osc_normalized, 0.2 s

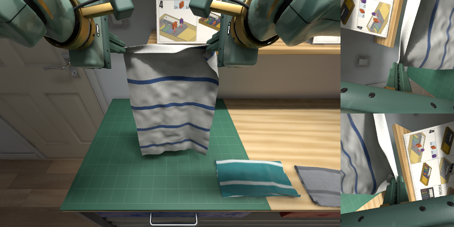R 505 -98 1256, 85 18 -50, 51 0 86, 2. L 505 118 1253, 84 -19 -51, -52 1 -86, 2. Base. Head 0 43. Camera 154 -2 1369, 73 0 -68, 0 -100 0

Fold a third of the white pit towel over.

[0.000, 0.000, 0.000, 0.000, 0.000, 0.000, 0.94, 0.000, 0.000, 0.000, 0.000, 0.000, 0.000, 0.94, 0.000, 0.000, 0.000, 0.000, 0.000]
